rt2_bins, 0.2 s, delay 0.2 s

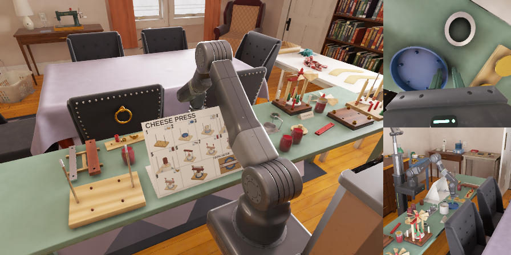R 680 -79 20, 0 0 -100, -49 87 0, 24. Base. Camera -232 375 731, 75 -35 -56, -42 -91 1

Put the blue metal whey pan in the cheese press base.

0 128 128 128 128 128 128 255 128 128 128
